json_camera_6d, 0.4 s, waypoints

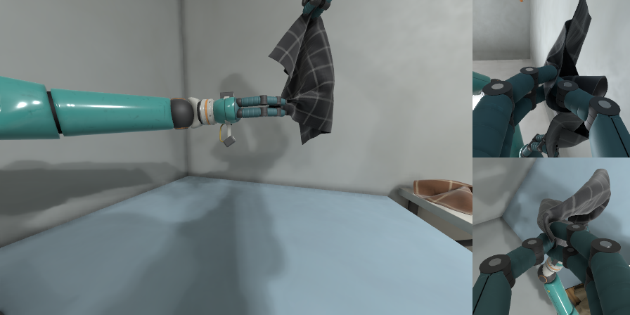R 161 -321 338, -15 82 55, 41 56 -72, 0, tips 0 -5 146, 12 7 149, -12 1 146. L 97 -112 359, 100 -3 -10, 9 -12 99, 0, tips 0 3 146, 12 -3 146, -12 -5 147. Base. Head -5 8. Camera 198, 0 -99 -14
{"right": {"position": [0.161, -0.321, 0.338], "rotation": [0.900, -0.114, 0.421, 0.408, 0.562, -0.720], "gripper": 0.000, "thumb": [0.000, -0.005, 0.146], "index": [0.012, 0.007, 0.149], "middle": [-0.012, 0.001, 0.146]}, "left": {"position": [0.097, -0.112, 0.359], "rotation": [0.041, 0.992, 0.119, 0.091, -0.123, 0.988], "gripper": 0.000, "thumb": [0.000, 0.003, 0.146], "index": [0.012, -0.003, 0.146], "middle": [-0.012, -0.005, 0.147]}, "base": [0.000, 0.000, 0.000], "head": [-0.088, 0.140]}

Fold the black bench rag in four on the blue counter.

{"right": {"position": [0.168, -0.288, 0.341], "rotation": [0.926, 0.107, 0.361, 0.257, 0.522, -0.813], "gripper": 0.000, "thumb": [0.000, 0.025, 0.126], "index": [0.012, -0.023, 0.133], "middle": [-0.012, -0.019, 0.134]}, "left": {"position": [0.072, -0.132, 0.352], "rotation": [-0.192, 0.972, 0.136, 0.002, -0.138, 0.990], "gripper": 0.000, "thumb": [0.000, -0.027, 0.125], "index": [0.012, 0.021, 0.133], "middle": [-0.012, 0.018, 0.133]}, "base": [0.000, 0.000, 0.000], "head": [-0.088, 0.140]}
